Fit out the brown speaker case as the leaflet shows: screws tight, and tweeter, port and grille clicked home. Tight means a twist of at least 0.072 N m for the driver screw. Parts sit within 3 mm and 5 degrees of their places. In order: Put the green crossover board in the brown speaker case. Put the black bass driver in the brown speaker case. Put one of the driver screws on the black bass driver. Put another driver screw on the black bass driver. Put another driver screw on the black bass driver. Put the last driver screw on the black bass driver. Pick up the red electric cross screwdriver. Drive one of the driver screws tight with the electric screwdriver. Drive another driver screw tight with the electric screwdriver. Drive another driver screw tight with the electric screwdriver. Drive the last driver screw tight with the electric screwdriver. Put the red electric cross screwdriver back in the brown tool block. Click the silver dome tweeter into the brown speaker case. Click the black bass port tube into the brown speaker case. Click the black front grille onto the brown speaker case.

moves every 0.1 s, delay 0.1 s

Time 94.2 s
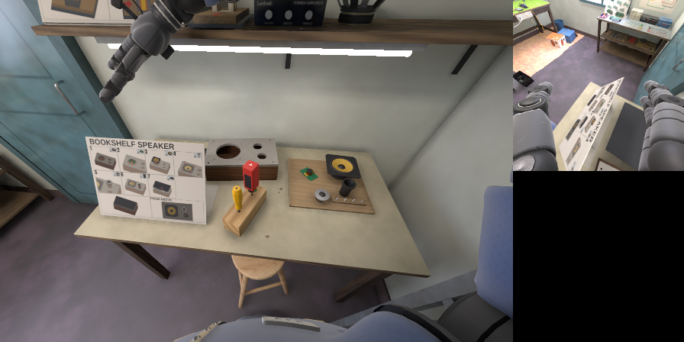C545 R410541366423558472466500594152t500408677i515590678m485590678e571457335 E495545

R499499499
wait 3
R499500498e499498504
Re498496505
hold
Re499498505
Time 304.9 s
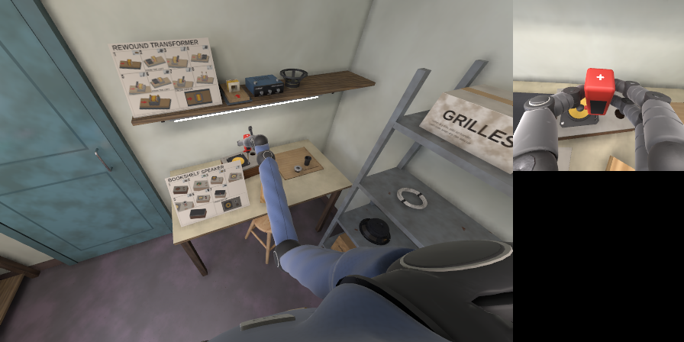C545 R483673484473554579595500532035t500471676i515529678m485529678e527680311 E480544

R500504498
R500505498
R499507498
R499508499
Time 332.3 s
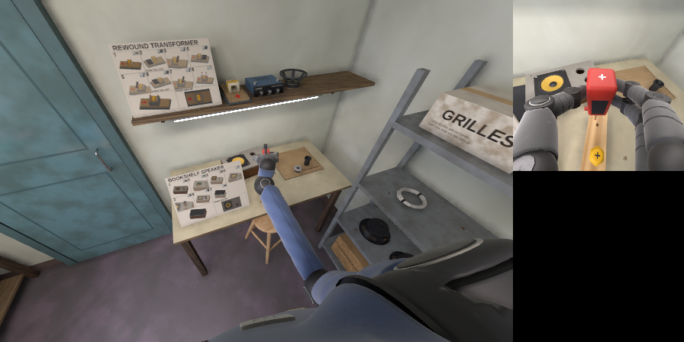C545 R512678453504552585600498497035t500473675i515530678m485530678e553690289 E480544

R503505496
R501500498
hold
hold
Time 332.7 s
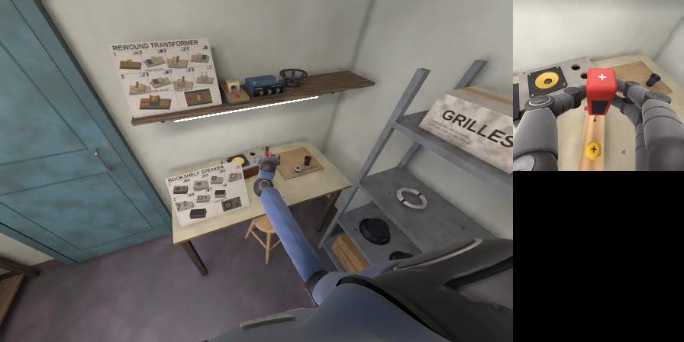C545 R514680451507553584600498494035t500473675i515530678m485530678e554691288 E480544

hold
R499498498
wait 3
R499503499
R498510500501499500500
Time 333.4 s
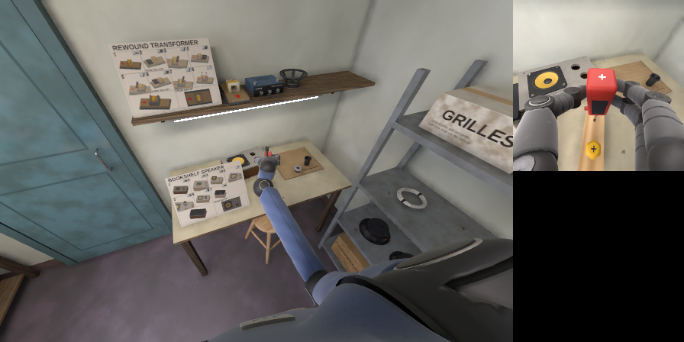C545 R514680451507553584600497494035t500473675i515530678m485530678e554691288 E480544

R498515500
R499518499e501503491
R499520498
R500524497
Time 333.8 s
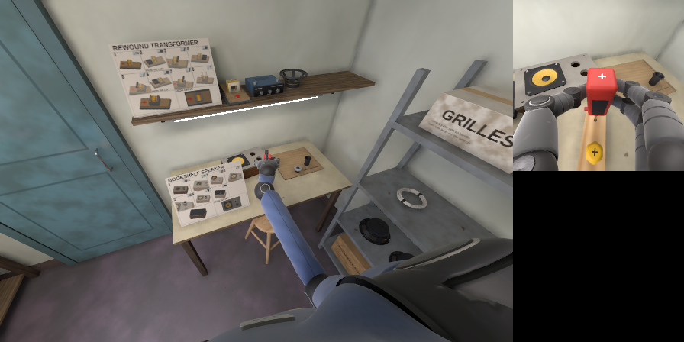C545 R514686453506552585600498494035t500473675i515530678m485530678e553692286 E480544

R500532498
R499535501
R499513501
R499505497
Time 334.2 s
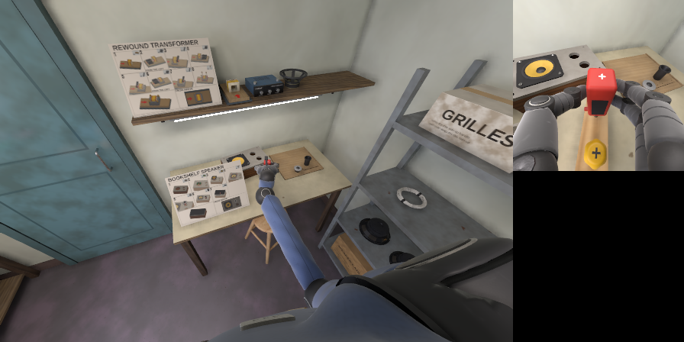C545 R513698452506553584600497495035t500473675i515530678m485530678e552692281 E480544

R500500496
hold
hold
R499498499
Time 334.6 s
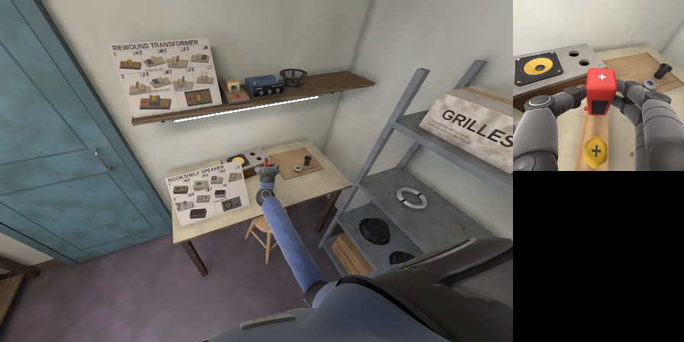C545 R514699452506553585600498495035t500473675i515530678m485530678e552693280 E480544

Rt500525490i500478493m500478493
R499498499t500509497i500492498m500492498
Rt500499500i500501500m500501500
Rt500498500i500502500m500502500
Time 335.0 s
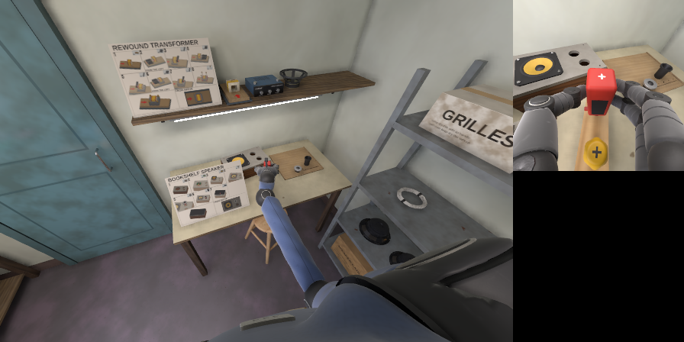C545 R514699452506553585600498495037t500472675i515531678m485531678e552693280 E480544

Rt500497500i500503500m500503500
Rt500497500i500504500m500504500
Rt500487501i500511500m500511500
Rm500509500
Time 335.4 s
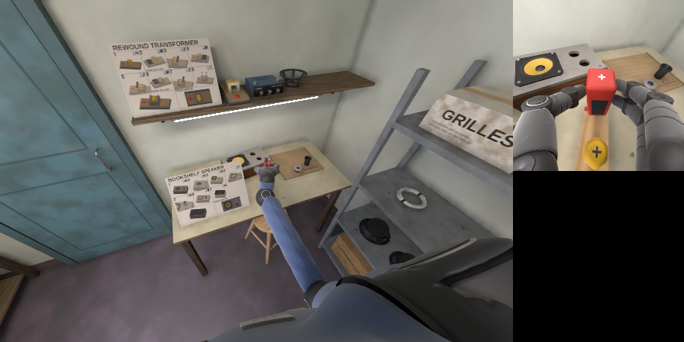C545 R514699452506553585600498495044t500468675i515535679m485535678e552693280 E480544

Rt500490501
Ri500502499
hold
Rt500499500
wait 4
R499496498e504499503
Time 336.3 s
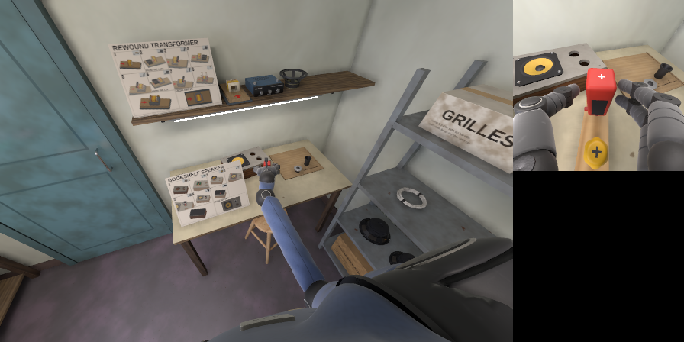C545 R514699452506553585600498495064t500456676i515542678m485543678e552693280 E480544

R500487498
R501476500
R503466504499499500500
R507460509498499500500e503494524
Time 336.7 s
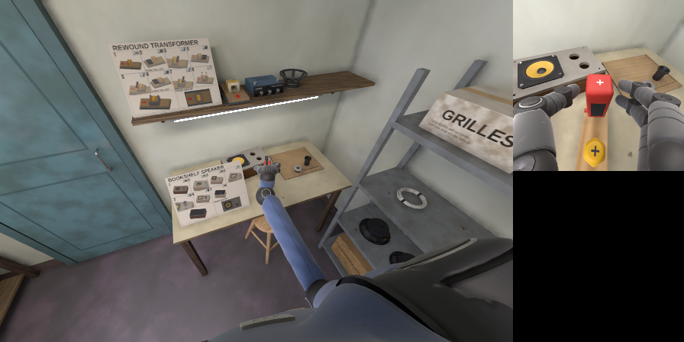C545 R514694452506553585600498495064t500456676i515542678m485543678e553692282 E480544

R514461516498499500500
R521469523497499500500
R524481526497499500500
R524496526498499501500
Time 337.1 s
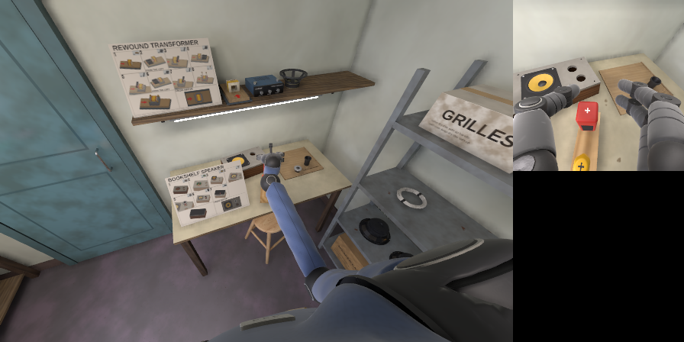C545 R520679459504556583600498496064t500456676i515543678m485543678e554689292 E480544

R526512526498499501500e486496510
R529523527497499500500
R532529527497499500500
R532532525497499501500
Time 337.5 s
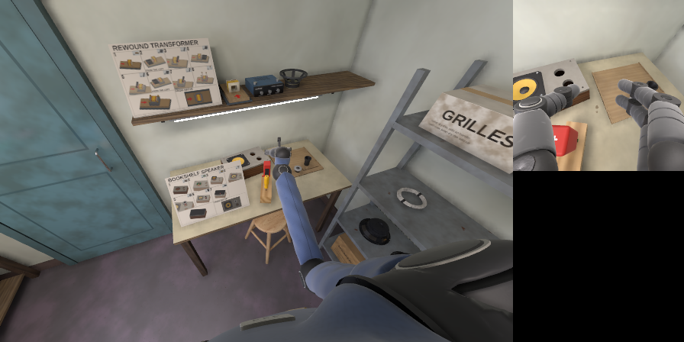C545 R532684472503560580600498498064t500456676i515543678m485543678e549687298 E480544

R531532523498498501500e495495514
R527532518498498501500
R519532511498499500500
R509531505
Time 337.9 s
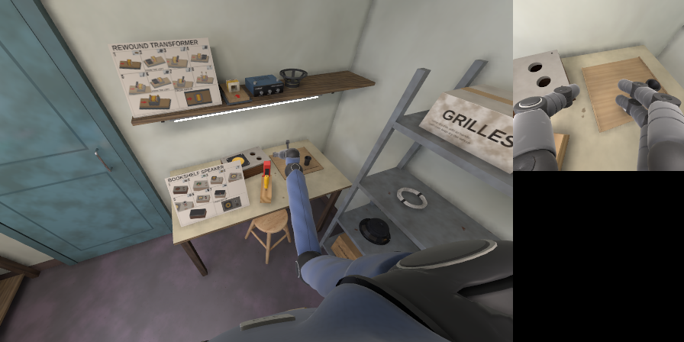C545 R545699482500563578600500500064t500456676i515543678m485543678e547685303 E480544

R503524501499500500500
R501513499
R500505498
hold
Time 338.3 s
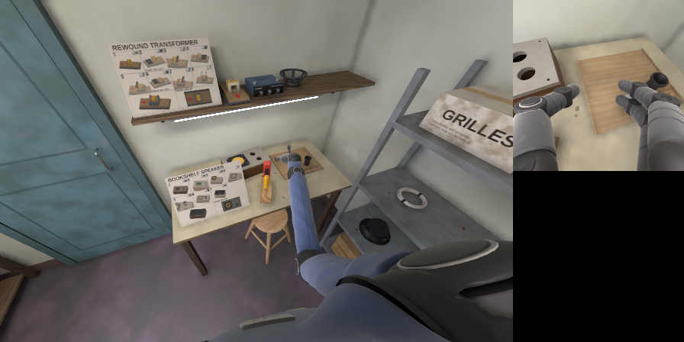C545 R548709483500564576600500500064t500456676i515543678m485543678e546685304 E480544

hold
hold
B502498500
R499498499 B509493500
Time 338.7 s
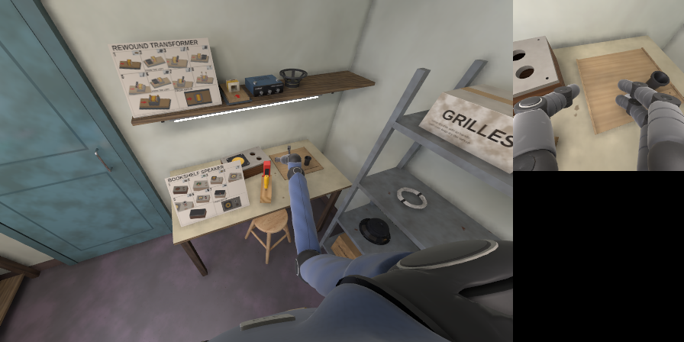C545 R548710483500565576600500500064t500456676i515543678m485543678e546685304 E480544

B519485500
B529478500
B537472500
B542468499
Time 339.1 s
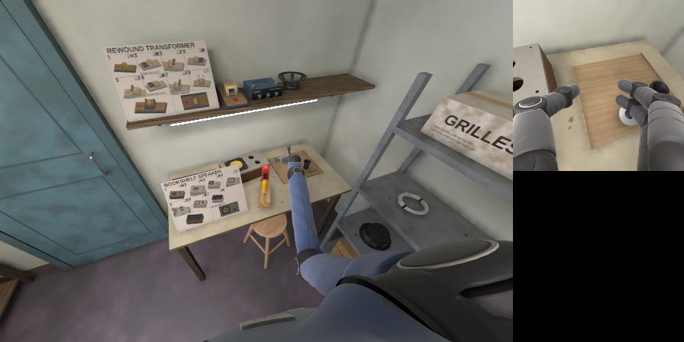C544 R549710485500564576600500500064t500456676i515543678m485543678e546685304 E480544

B544466499
B544466500
B541469500
B535473500
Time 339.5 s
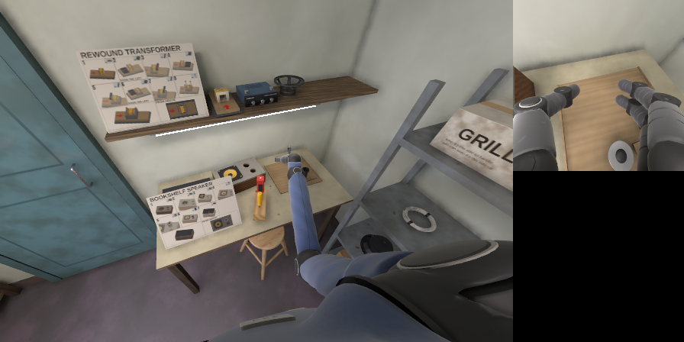C545 R548711483500565576600500500064t500456676i515543678m485543678e545685300 E480544

B527479500
B518486500
hold
hold
